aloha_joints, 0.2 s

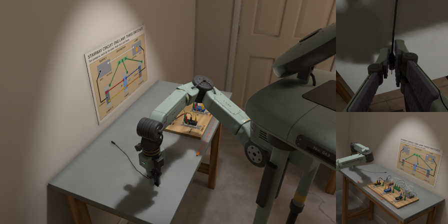R joints 2 108 -81 117 -70 90 106, 442 359 57, 0 0 -100, 17 -99 0, 8. Torso joints 619. Base. Camera -180 715 823, 69 -48 -54, -58 -81 -2
[0.043, 1.880, -1.414, 2.039, -1.227, 1.565, 1.847, 0.06, 0.619, 0.000, 0.000, 0.000]

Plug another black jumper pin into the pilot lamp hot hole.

[0.043, 1.882, -1.412, 2.038, -1.223, 1.568, 1.846, 0.05, 0.619, 0.000, 0.000, 0.000]
